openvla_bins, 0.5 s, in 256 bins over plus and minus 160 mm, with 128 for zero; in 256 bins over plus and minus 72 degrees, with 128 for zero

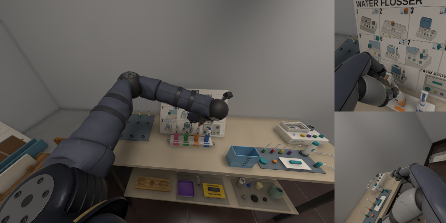R 550 298 59, -14 -40 91, 99 -11 10, 96, tips 15 -12 123, 21 106 124, 4 106 125, -13 107 122, -28 104 102. L 171 55 593, 30 61 74, 62 47 -63, 0, tips 15 -36 124, 16 -56 125, 6 -45 63, -10 -43 56, -22 -42 51. Base. Head 36 36. Camera 566, 0 -81 -59

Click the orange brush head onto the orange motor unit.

128 128 128 128 128 128 255 128 128 128 128 128 128 128 128 128 128 128 128 128 128 128 127 130 129 129 132 132 0 128 128 128 128 128 128 128 128 128 128 128 128 128 128 128 128 128 128 128 128
